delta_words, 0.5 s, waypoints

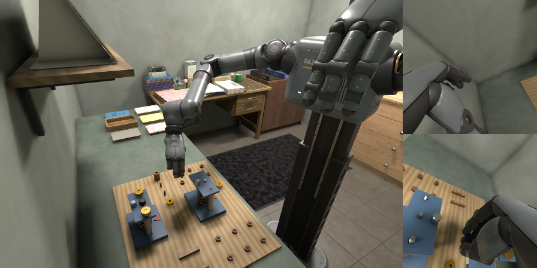R -73 501 629, 0 100 -1, 7 -1 -100, 13, tips 16 31 124, 25 60 125, 6 62 124, -14 43 56. L 192 89 296, 0 100 0, 76 -1 65, 96, tips 17 13 122, 29 -106 123, 6 -107 125, -18 -107 121. Base. Camera 674, 1 48 88, 100 -1 0

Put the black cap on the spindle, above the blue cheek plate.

R right 93 up 5 away 1 ccw 18 close 13t502513496i499493498m500494498r500500500 L right 0 tipaway 0 B500500500
